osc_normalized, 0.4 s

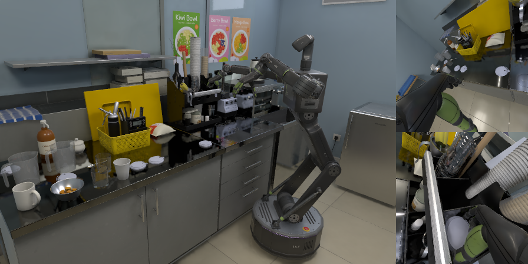R 581 -554 263, 6 -10 -99, 100 2 6, 57, tips 15 -3 124, 15 95 126, 6 44 66, -10 42 59, -22 41 53. L 427 226 390, 0 0 -100, -100 0 0, 96, tips 15 12 123, 21 -106 124, 4 -106 125, -13 -107 122, -28 -104 102. Base. Camera 680 1757 707, 0 -94 -33, -100 -1 2

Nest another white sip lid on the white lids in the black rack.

[0.001, -0.001, -0.071, 0.000, 0.000, 0.000, 0.13, 0.000, 0.000, 0.000, 0.000, 0.000, 0.000, 0.000, 0.000, 0.000, 0.000, 0.000, 0.000, 0.000, 0.000, 0.000, 0.000, 0.000, 0.000, 0.000, 0.000, 0.000, -1.00, 0.000, 0.000, 0.000, 0.000, 0.000, 0.000, 0.000, 0.000, 0.000, 0.000, 0.000, 0.000, 0.000, 0.000, 0.000, 0.000, 0.000, 0.000]
